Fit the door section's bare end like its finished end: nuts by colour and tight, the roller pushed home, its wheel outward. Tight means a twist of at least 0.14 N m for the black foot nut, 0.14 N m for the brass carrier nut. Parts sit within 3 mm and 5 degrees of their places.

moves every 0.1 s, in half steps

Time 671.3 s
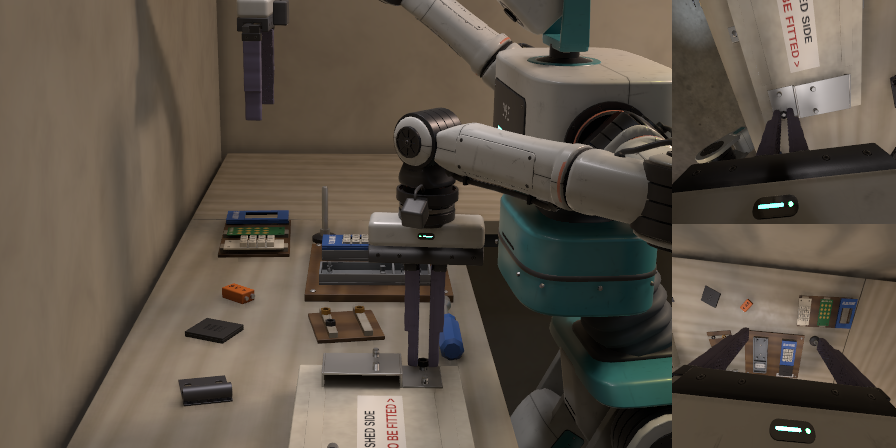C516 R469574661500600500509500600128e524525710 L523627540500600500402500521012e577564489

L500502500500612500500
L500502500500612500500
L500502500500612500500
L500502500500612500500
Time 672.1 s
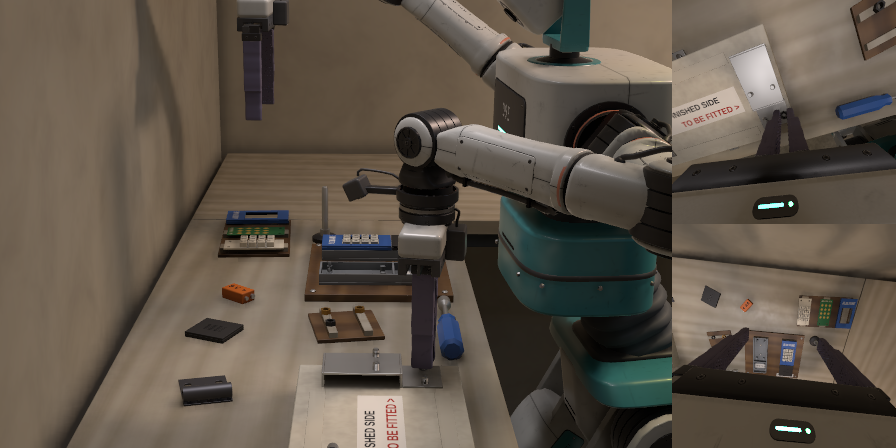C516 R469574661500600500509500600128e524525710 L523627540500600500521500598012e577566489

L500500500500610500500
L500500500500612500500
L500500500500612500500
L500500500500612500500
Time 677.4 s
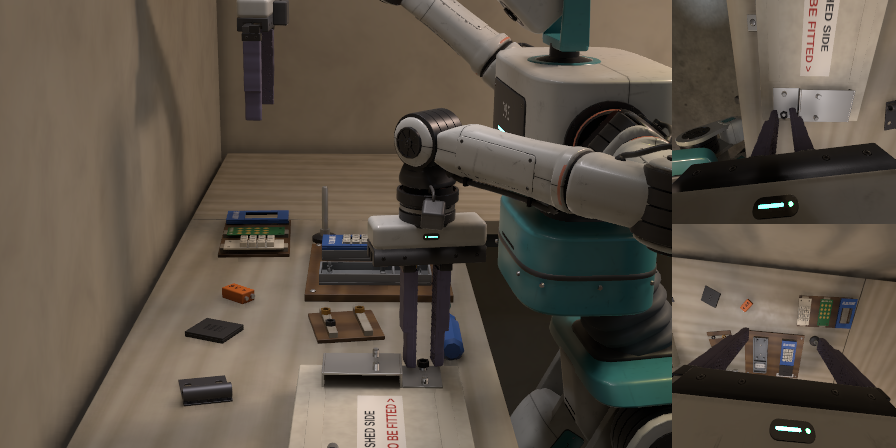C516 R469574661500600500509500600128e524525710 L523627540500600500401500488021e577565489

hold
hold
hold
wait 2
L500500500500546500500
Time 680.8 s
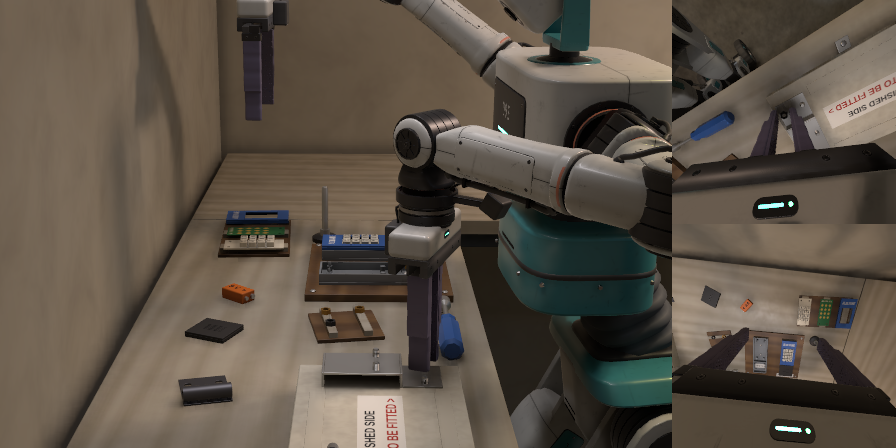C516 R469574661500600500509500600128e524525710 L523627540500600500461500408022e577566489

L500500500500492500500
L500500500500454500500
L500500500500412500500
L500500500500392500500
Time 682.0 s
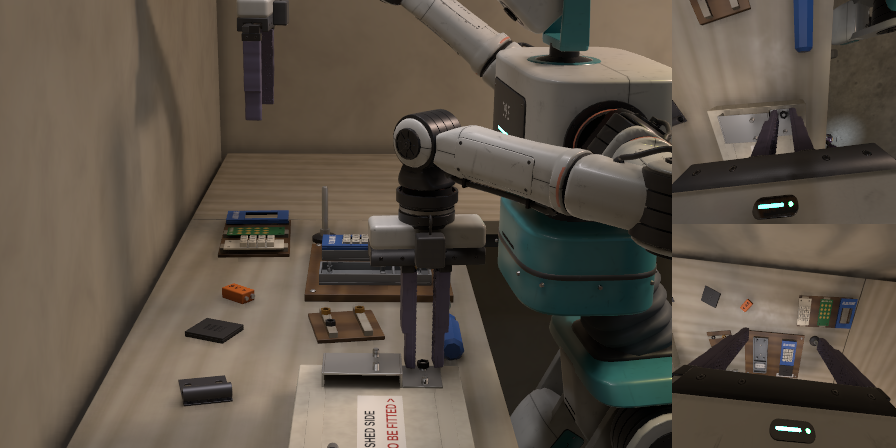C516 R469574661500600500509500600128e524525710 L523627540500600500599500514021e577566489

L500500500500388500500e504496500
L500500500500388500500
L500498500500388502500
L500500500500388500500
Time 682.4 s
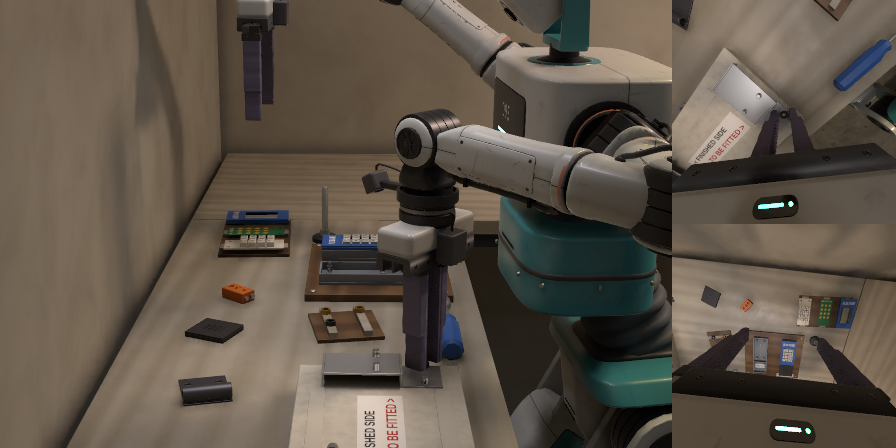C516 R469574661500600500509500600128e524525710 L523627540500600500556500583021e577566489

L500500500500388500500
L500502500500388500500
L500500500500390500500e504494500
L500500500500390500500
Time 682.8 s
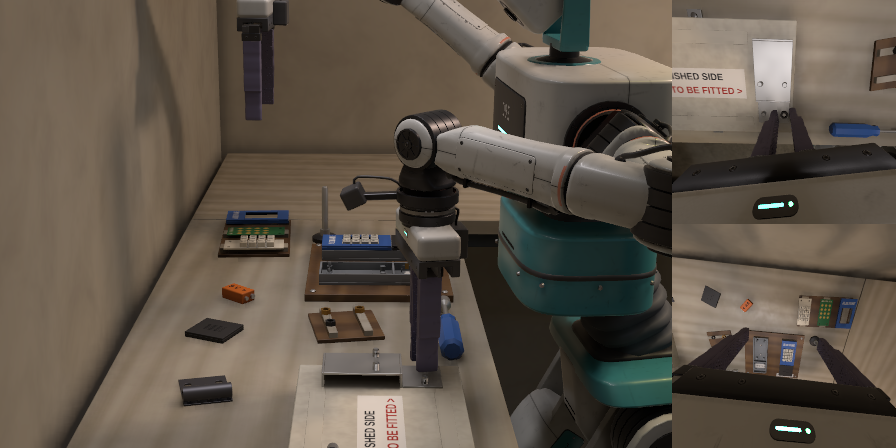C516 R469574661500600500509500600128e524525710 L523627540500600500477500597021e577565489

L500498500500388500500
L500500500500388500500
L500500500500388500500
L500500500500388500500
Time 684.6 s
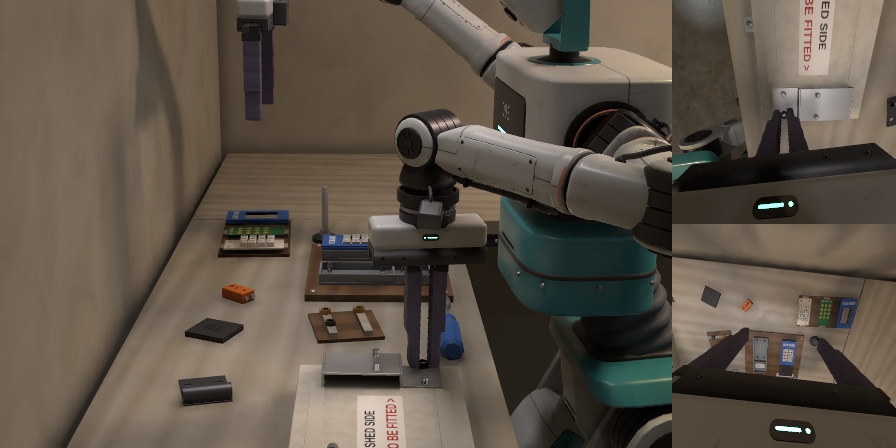C516 R469574661500600500509500600128e524525710 L523627540500600500400500501012e578565489

L500500500500610500500
L500500500500610500500
L500500500500612500500
L502500500500612500500
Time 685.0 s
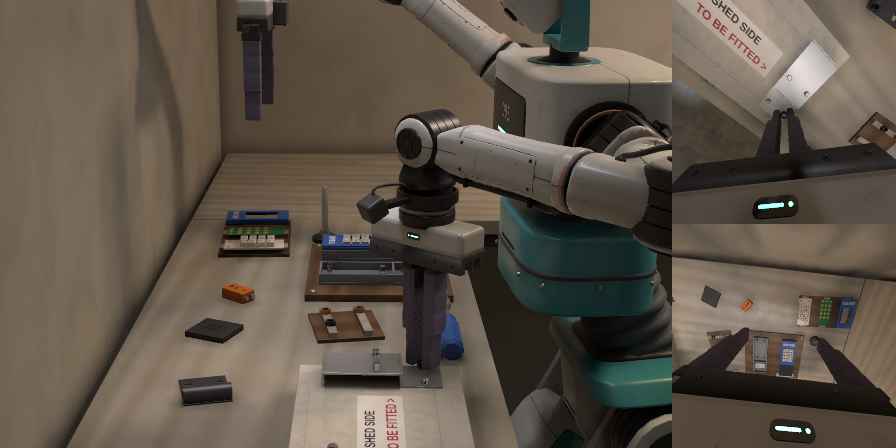C516 R469574661500600500509500600128e524525710 L523627540500600500433500575012e578565489

L502500500500612500500
L502500500498612500500
L502500500498612500500
L502500500500612500500e502494502
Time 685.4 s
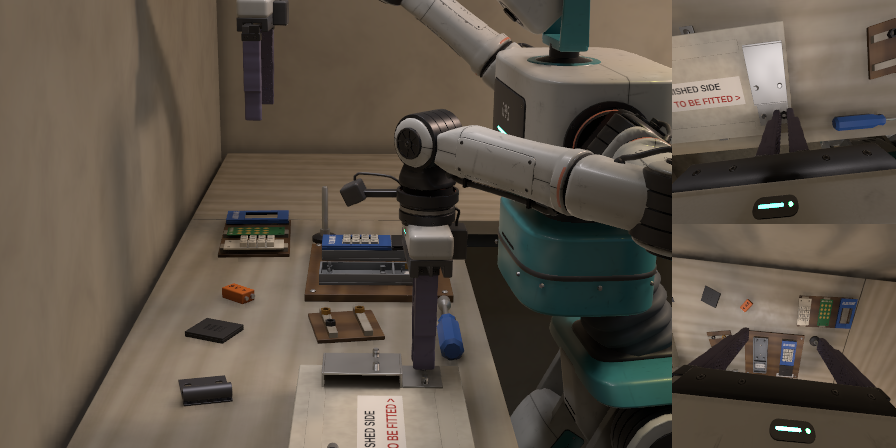C516 R469574661500600500509500600128e524525710 L523627540499600500511500599012e577566489

L502500500500612498500
L502500500500612500500
L502500498500612500500
L502500498498612500500
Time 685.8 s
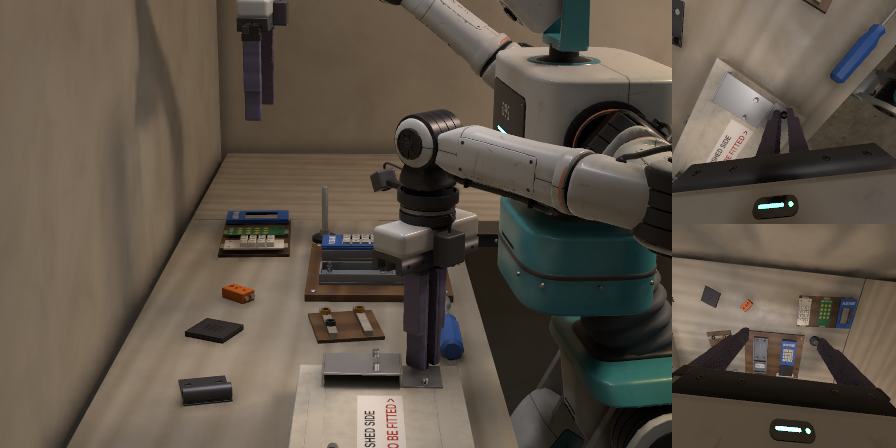C516 R469574661500600500509500600128e524525710 L523627540499600500581500558012e578566488

L500500498498610500500
L500500498498610500500
L500500498498612500500
L500500498498612500500e498496502
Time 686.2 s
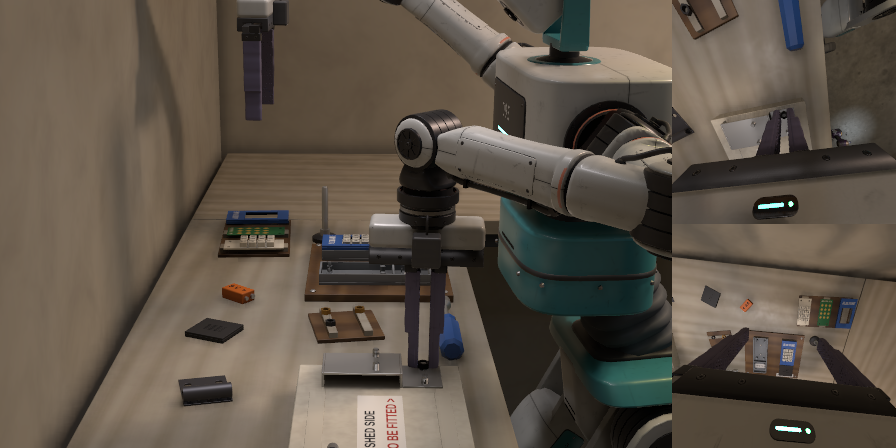C516 R469574661500600500509500600128e524525710 L523627540500600500598500479012e577566488

L500500498500612500500
L500500498500612500500
L500500498498612500500
L500500498498612500500
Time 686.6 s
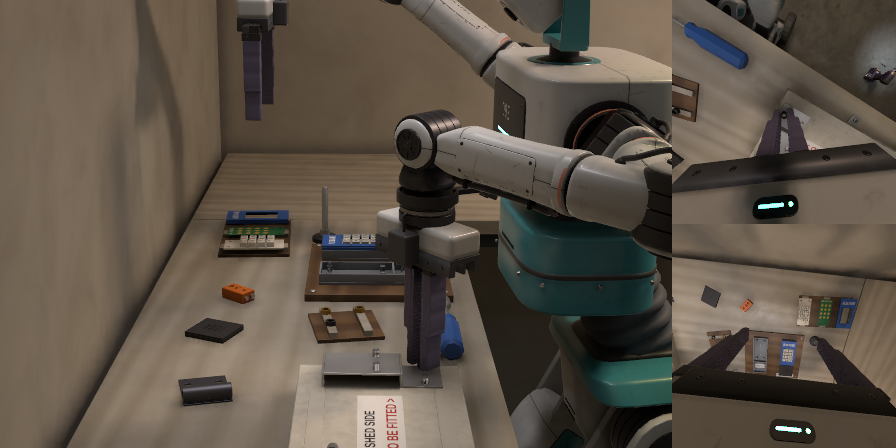C516 R469574661500600500509500600128e524525710 L523627540500600500550500413012e577566488

L500500498498612500500e502494500
L500500498500608500500
L500500500500588500500
L500500500498566500510
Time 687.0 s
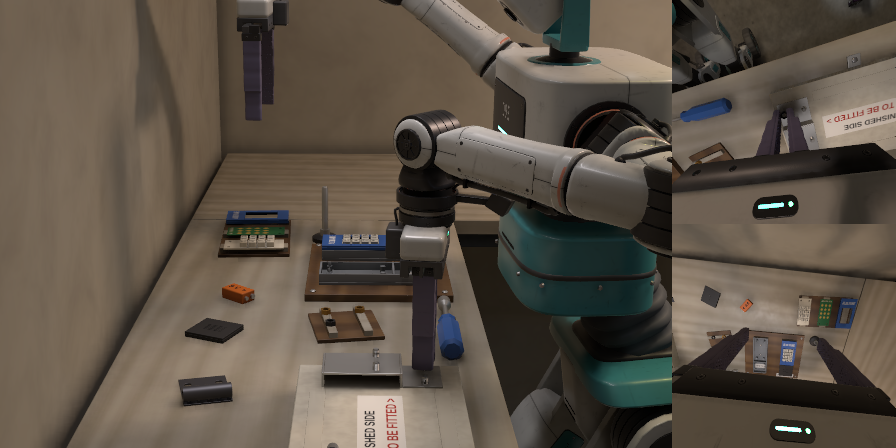C516 R469574661500600500509500600128e524525710 L523627540500600500476500403012e577566488

L500500500500536500509
L500500500500512500500
hold
hold
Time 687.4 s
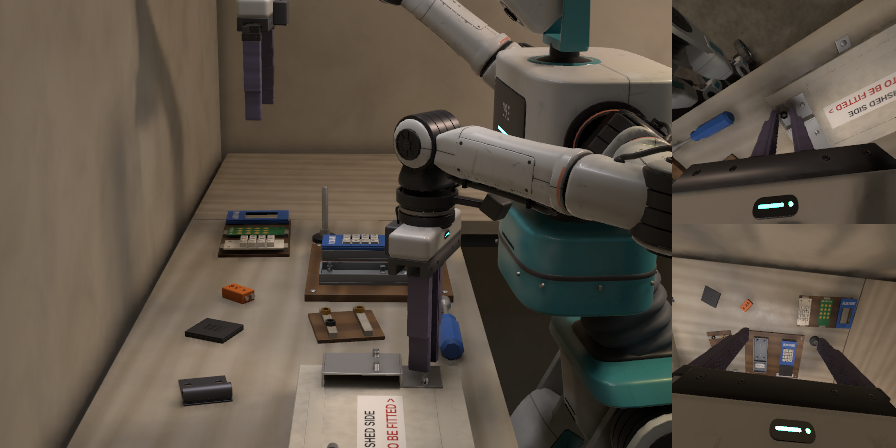C516 R469574661500600500509500600128e524525710 L523628540500600500461500408021e577566489

hold
L500500500500492500500
L500500500500454500500
L500500500500412500500
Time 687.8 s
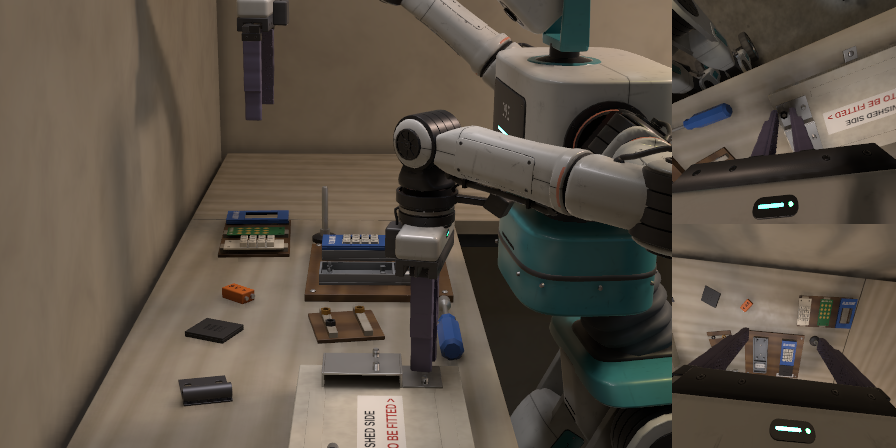C516 R469574661500600500509500600128e524525710 L523627540500600500483500401021e577566489

L500500500500392500500
L500500500500388500500
L500500500500388500500
L500500500500388500500e504494500
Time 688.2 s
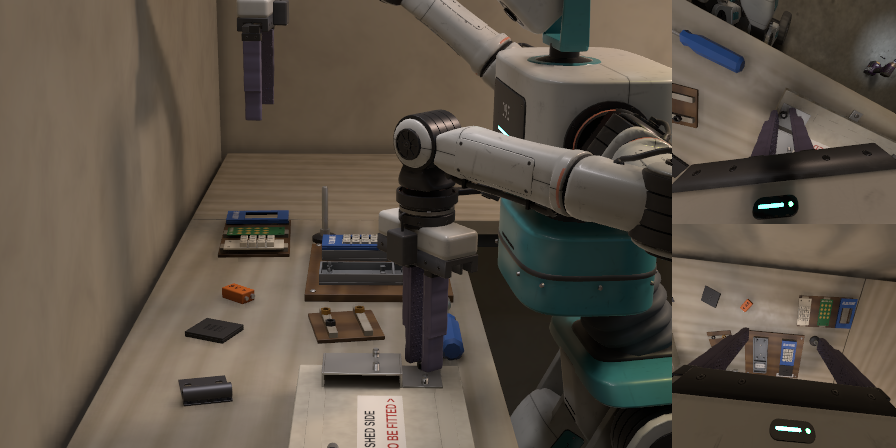C516 R469574661500600500509500600128e524525710 L523628540500600500562500421021e577566489

L500500500500388500500
L500500500500390500500
L500502500500390500500
L500500500500388500500
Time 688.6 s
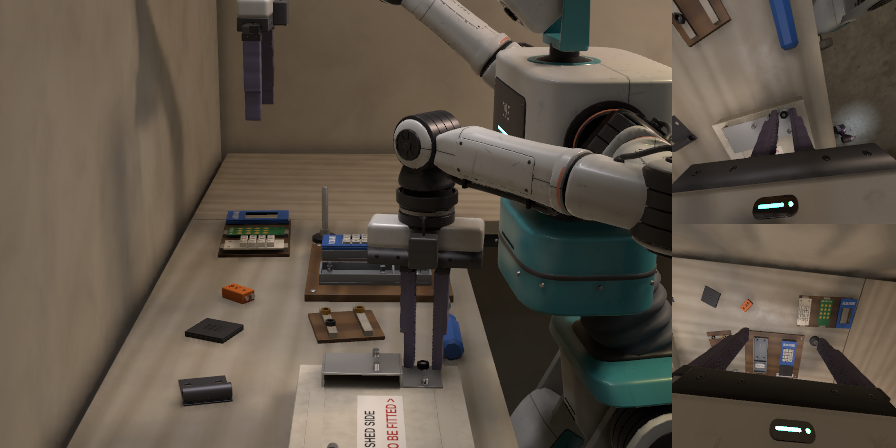C516 R469574661500600500509500600128e524525710 L523628540500600500600500493021e577566489

L500500500500388500500
L500500500500388500500
L500500500500388500500
L500500500500388500500e504496500
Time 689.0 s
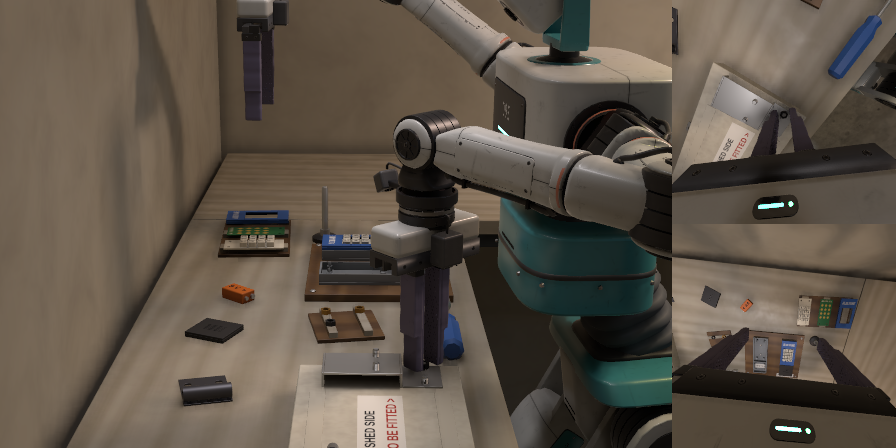C516 R469574661500600500509500600128e524525710 L523628540500600500572500569021e577566489

L500500500500388500500
L500498500500388502500
L500500500500388500500
L500500500500390500500
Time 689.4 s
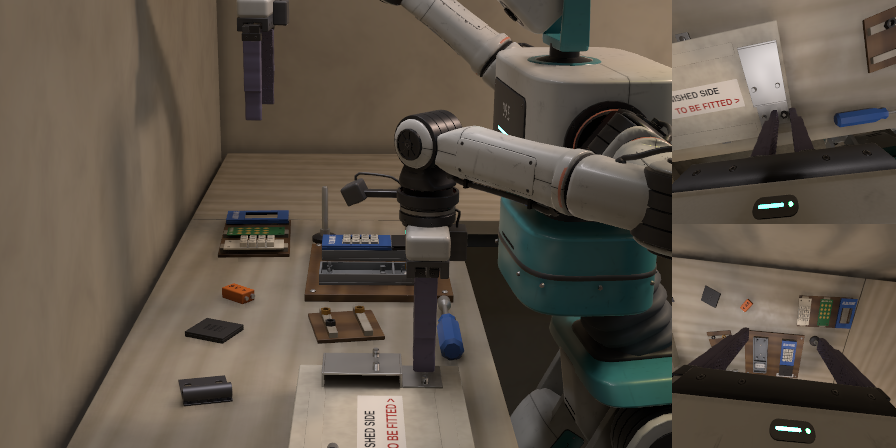C516 R469574661500600500509500600128e524525710 L523628540500600500497500600021e578566488

L500500500500390500500
L500500500500388500500e500496502
L500500500500388500500
L500500500500388500500
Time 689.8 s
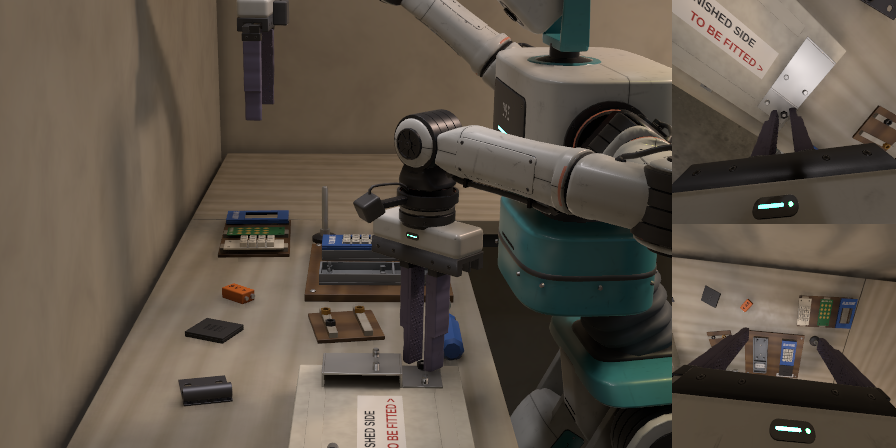C516 R469574661500600500509500600128e524525710 L523627540500600500424500565021e578566489

L502502500500388500500
L500500500500392500500
L500500500500410500500
L498500500500434500500e498494502
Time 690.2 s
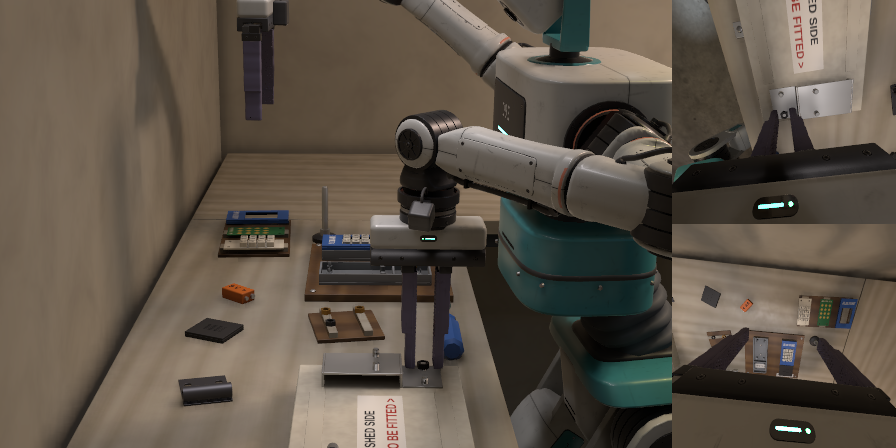C516 R469574661500600500509500600128e524525710 L523628540500600500400500498021e578566488

L500500500500464500500
hold
hold
L500500500500500498479
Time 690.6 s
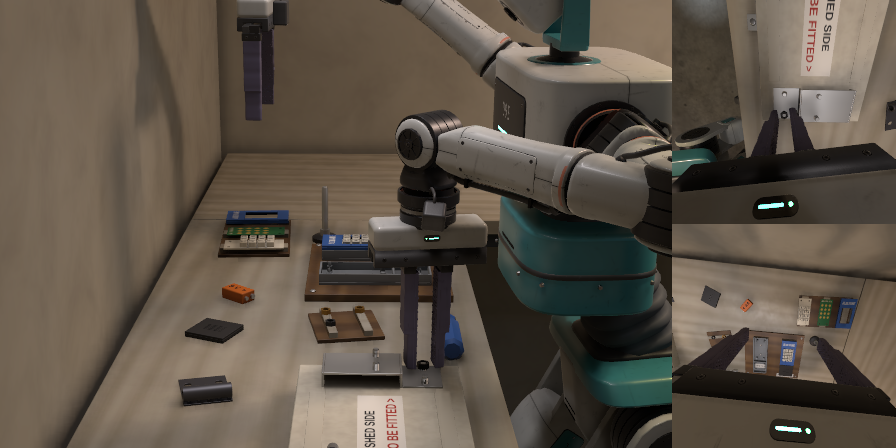C516 R469574661500600500509500600128e524525710 L523628540500600500401500488021e578565488

hold
hold
hold
hold
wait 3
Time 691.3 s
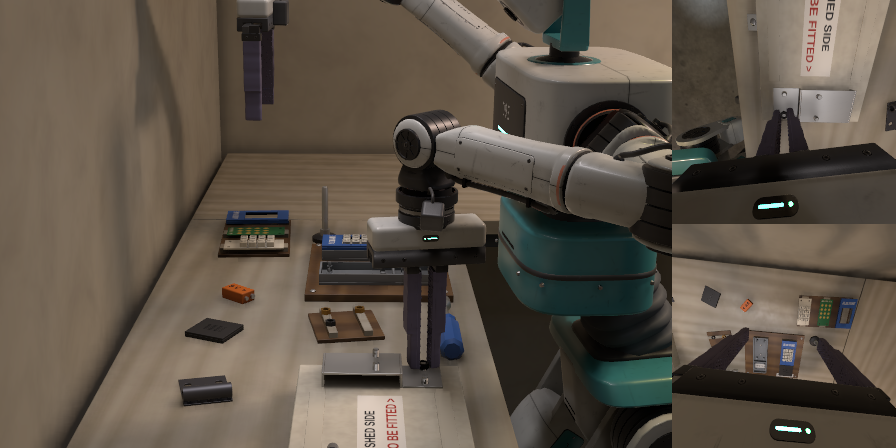C516 R469574661500600500509500600128e524525710 L523628540500600500401500488012e577565489

L500500500500548500500
L500500500500594500500
L500500500500610500500
L500500500500610500500
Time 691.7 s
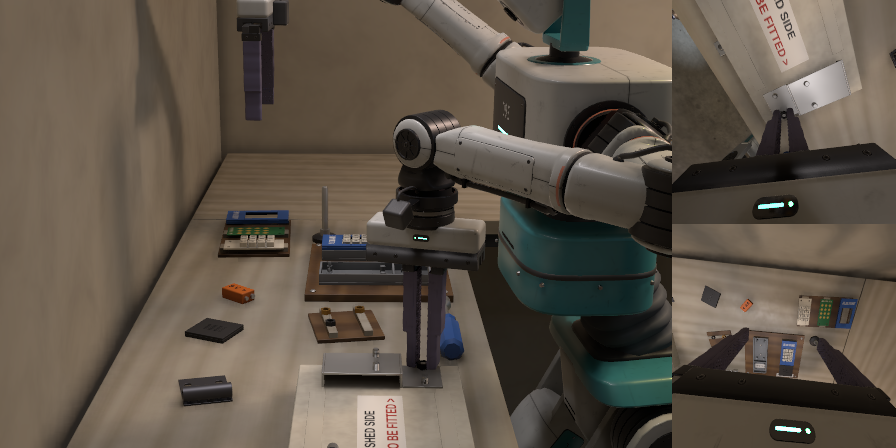C516 R469574661500600500509500600128e524525710 L523628540500600500409500541012e577566489

L500500500500612500500e502498500
L500500500500612500500
L500500500500612500500
L500500500500612500500
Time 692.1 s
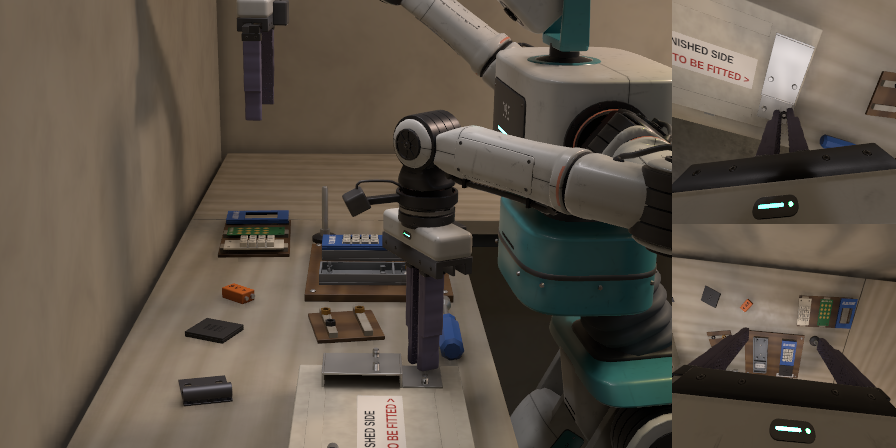C516 R469574661500600500509500600128e524525710 L523628540500600500469500595012e577566489

L500500500500612500500
L500500500500612500500e504496500
L500500500500612500500
L500500500500610500500
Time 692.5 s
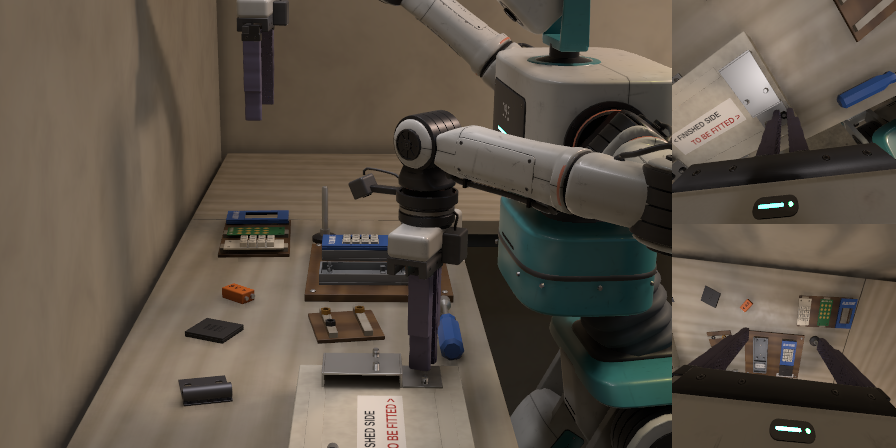C516 R469574661500600500509500600128e524525710 L523628540500600500550500586012e577565489

L500500500500610500500
L500500498500612500500
L500500498500612500500
L500500498500612500500
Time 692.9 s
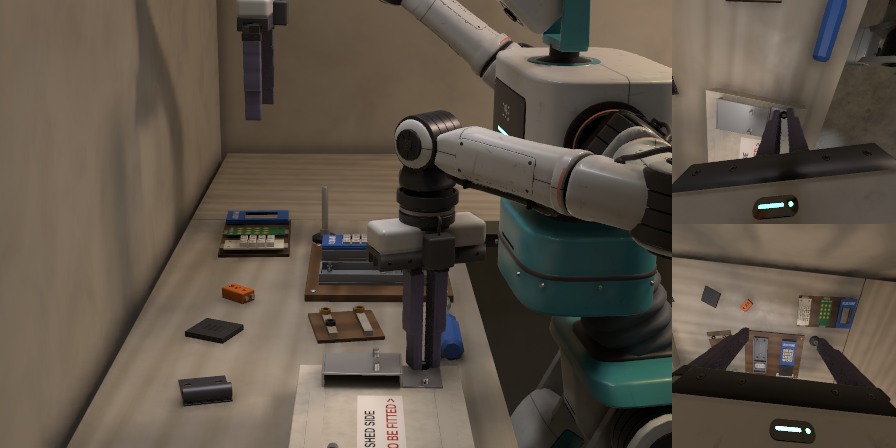C516 R469574661500600500509500600128e524525710 L523628540500600500598500521012e577566488

L500500498500612500500e502494502
L500500498498612500500
L500500498498612500500
L500500498500612500500
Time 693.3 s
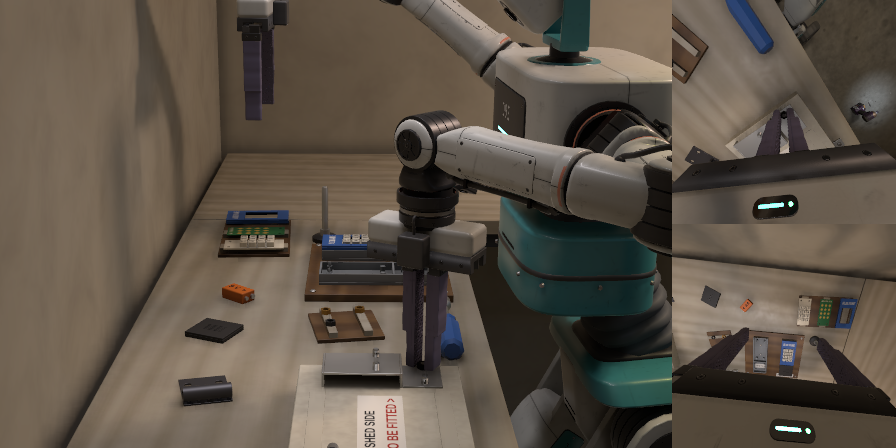C516 R469574661500600500509500600128e524525710 L523628540500600500581500441012e577566489

L500500498500610500500
L500500498498610500500
L500500500498612500500
L500500500500608500500
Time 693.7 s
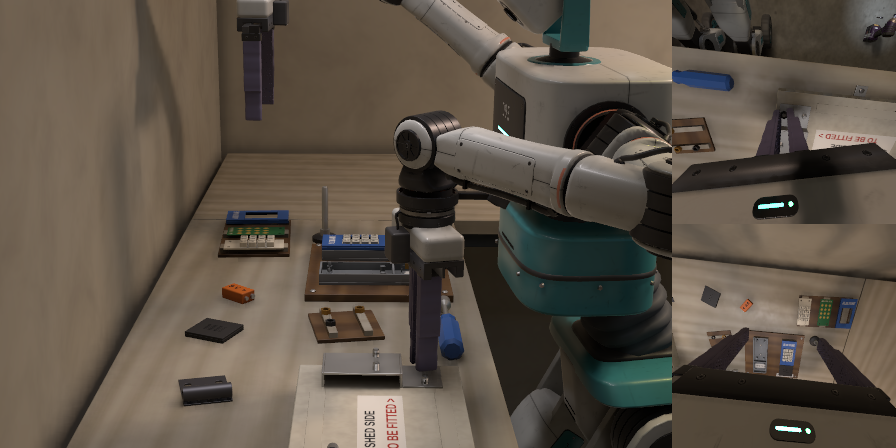C516 R469574661500600500509500600128e524525710 L523628540500600500511500401012e577566489

L500500500500590500500
L500500500500566500500
L500500500500536500500
L500500500500512500510
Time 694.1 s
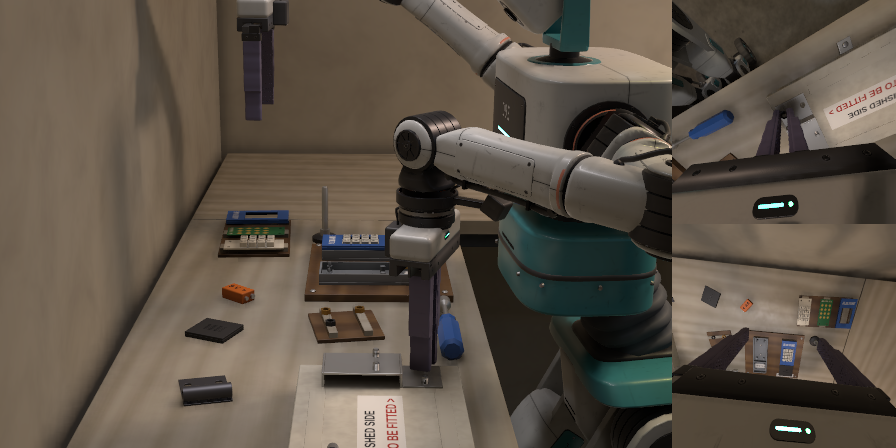C516 R469574661500600500509500600128e524525710 L523628540500600500462500408012e577566488

L500500500500502500509
hold
hold
hold
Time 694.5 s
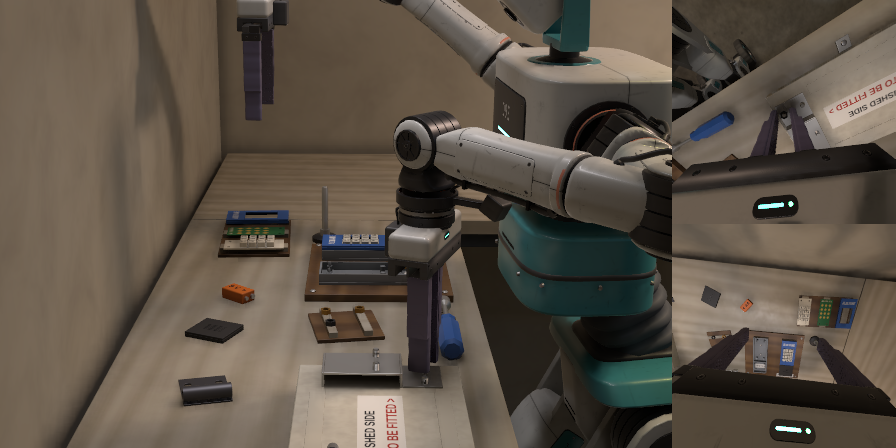C516 R469574661500600500509500600128e524525710 L523628540500600500461500408021e577566488

hold
L500500500500492500500
L500500500500454500500e502492502
L500500500500412500500
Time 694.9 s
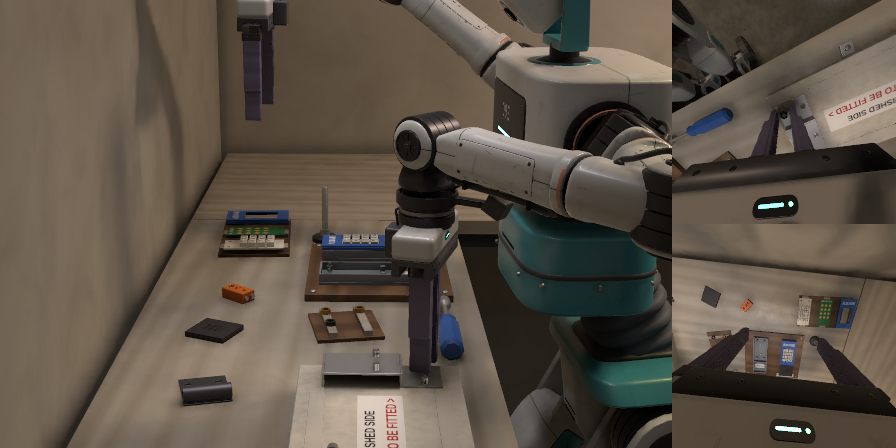C516 R469574661500600500509500600128e524525710 L523628540500600500474500403021e577566489

L500500500500392500500
L502502500500388500500
L500500500500388500500
L500500500500388500500
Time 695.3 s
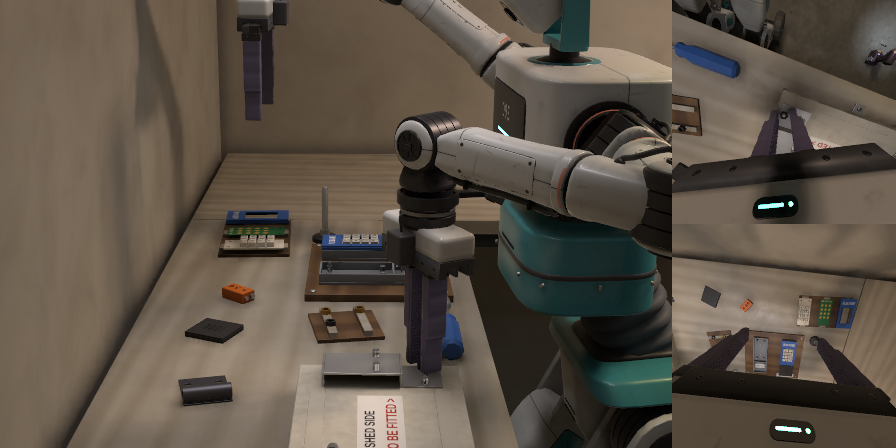C516 R469574661500600500509500600128e524525710 L523628540500600500553500415021e577566488

L500500500500388500500
L500500500500388500500
L500498500500388500500e502496500
L500500500500390500500
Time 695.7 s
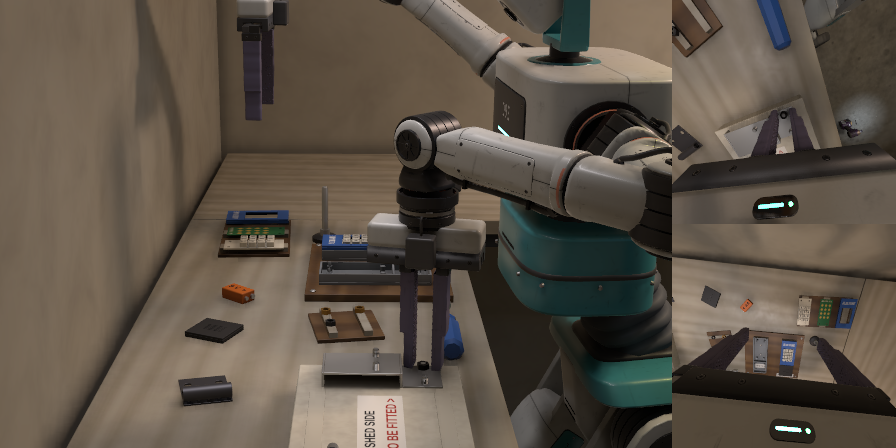C516 R469574661500600500509500600128e524525710 L523628540500600500599500483021e577566489

L498500500500390500500
L500500500500388500500
L500500500500388500500
L500500500500388500500e506496498
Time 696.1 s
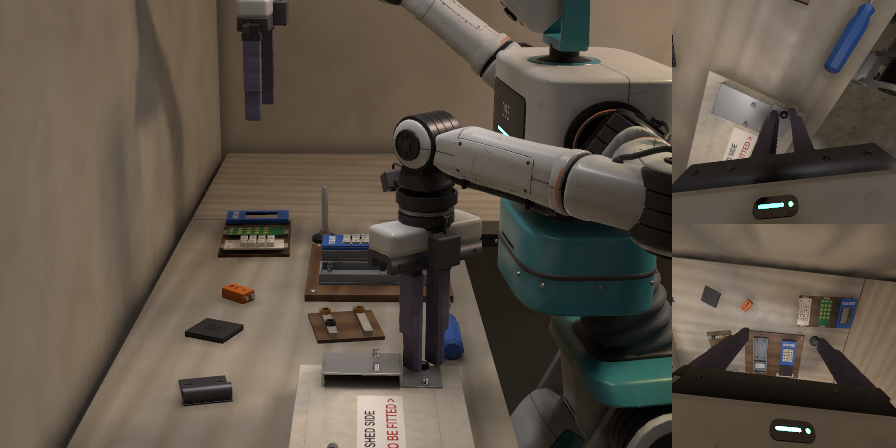C516 R469574661500600500509500600128e524525710 L523628540500600500579500561021e577566489

L500500500500388502500
L500500500500388502500
L502500500500388500500
L500500500500388500500
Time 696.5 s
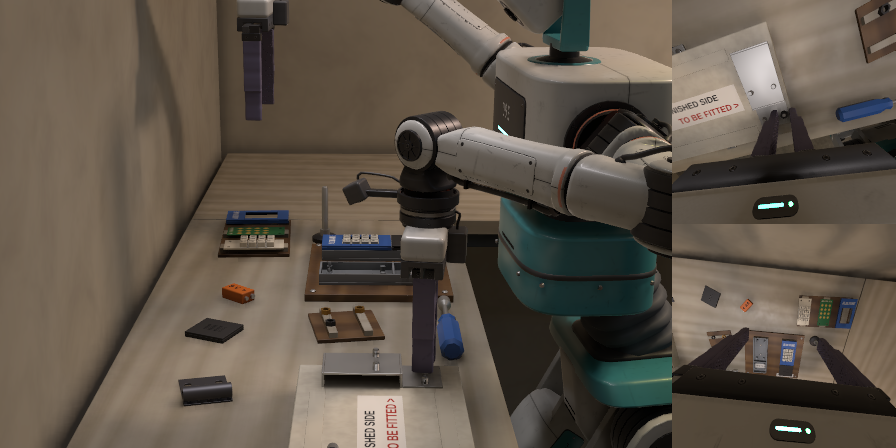C516 R469574661500600500509500600128e524525710 L523628540500600500507500600021e577566488

L500500500500390500500
L500500500500390500500
L500500500500388500500e502496500
L500500500500388500500
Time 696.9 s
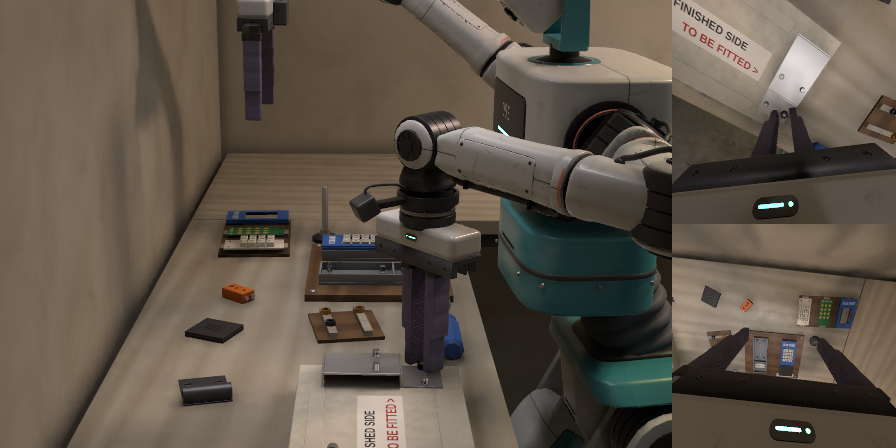C516 R469574661500600500509500600128e524525710 L523628540500600500431500572021e577566488

L498500500500388500500
L500500500500392500500
L500500500500410500500
L500500500500434500500
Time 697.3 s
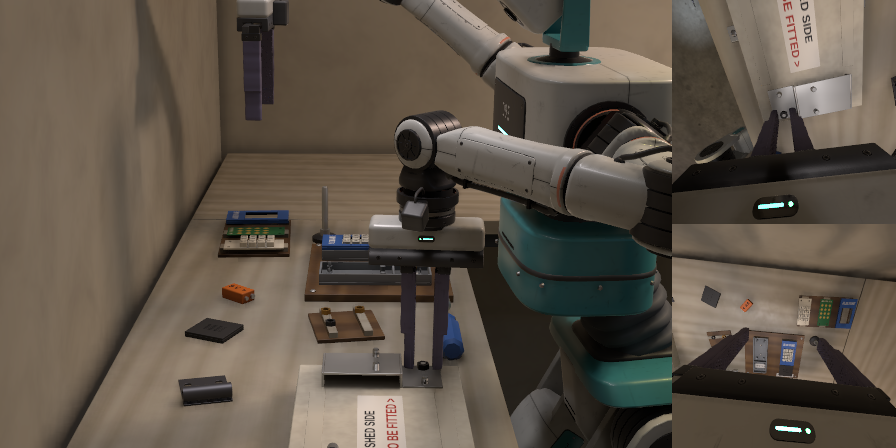C516 R469574661500600500509500600128e524525710 L523628540500600500400500504021e577566489

L500500500500464500500
hold
hold
hold
L500500500500500500479
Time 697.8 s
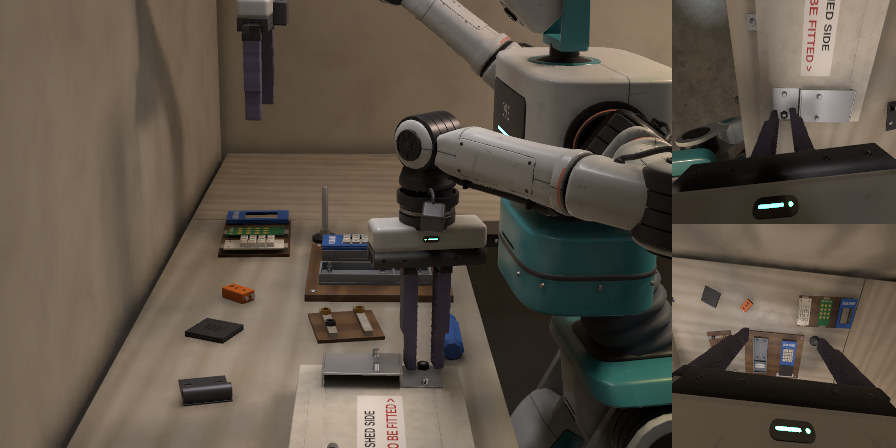C516 R469574661500600500509500600128e524525710 L523628540500600500401500488021e577566489

hold
hold
hold
hold
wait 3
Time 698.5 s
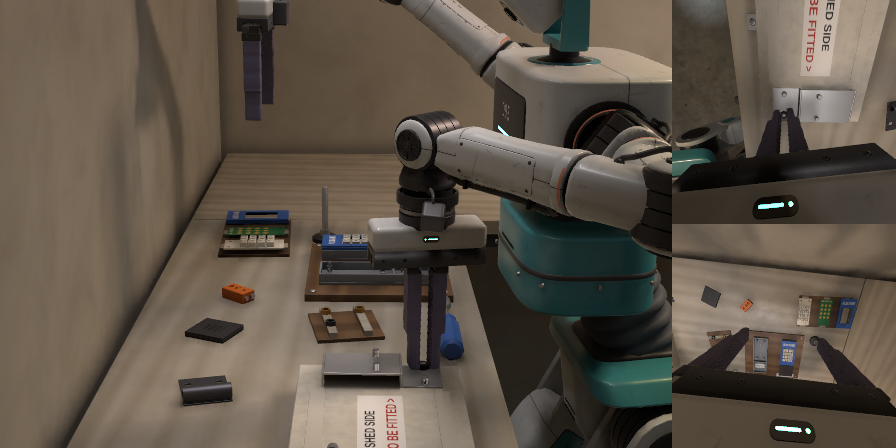C516 R469574661500600500509500600128e524525710 L523628540500600500401500488012e577566489

L500500500500546500500e500494502
L500500500500594500500
L500500500500610500500
L500500500500610500500
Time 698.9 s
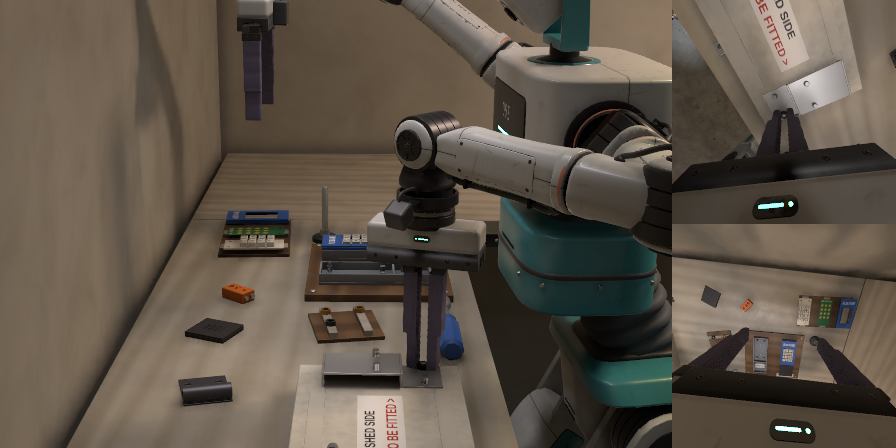C516 R469574661500600500509500600128e524525710 L523628540500600500409500541012e577565489

L500500500500612500500
L500500500500612500500
L500500500500612500500
L500500500500612500500e500496502
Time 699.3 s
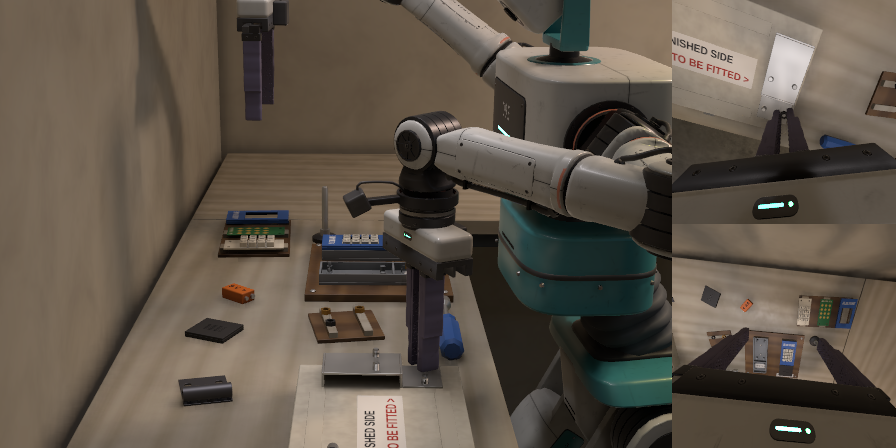C516 R469574661500600500509500600128e524525710 L523628540500600500469500595012e577566488

L500500500500612500500
L500500500500612500500
L500500500500612500500
L500500500500612500500
